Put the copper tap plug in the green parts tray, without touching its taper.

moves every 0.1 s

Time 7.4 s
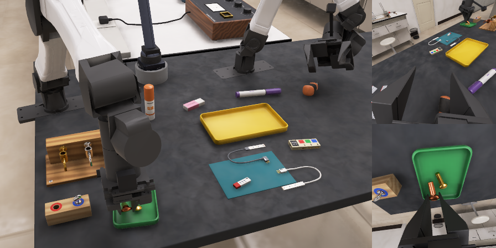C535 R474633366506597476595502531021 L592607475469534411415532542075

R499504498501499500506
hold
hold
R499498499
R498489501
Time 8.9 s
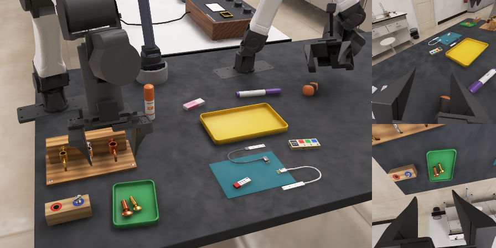C535 R468607373509595471595501531075 L592607475469534411415532542075

hold
hold
hold
hold
hold
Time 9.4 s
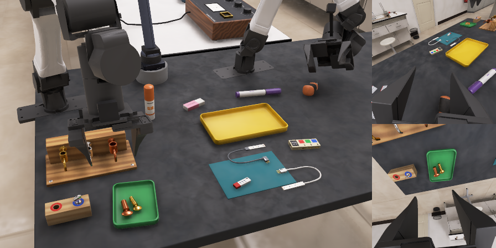C535 R468607373509595471595501531075 L592607475469534411415532542075

hold
hold
hold
hold
hold
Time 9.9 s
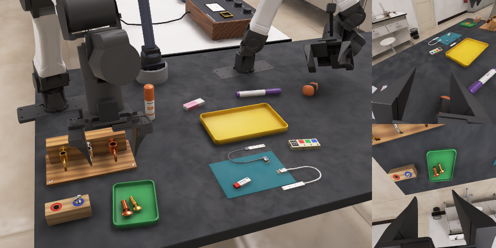C535 R468607373509595471595501531075 L592607475469534411415532542075

done
